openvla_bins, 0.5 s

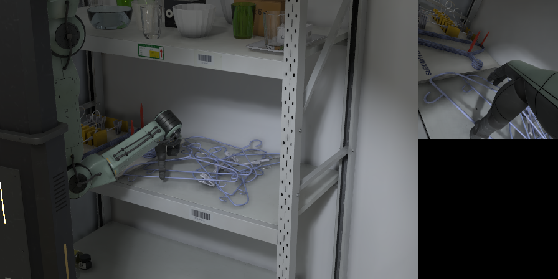R -152 79 2235, -5 84 54, 4 -54 84, 115, tips 19 -12 147, 31 125 149, 8 124 149, -13 49 80. Base. Camera 901, -1 -94 -35

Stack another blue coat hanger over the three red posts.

128 139 134 133 128 131 255 128 128 128 128 128 128 128 128 128 128 128 128 128 128 128
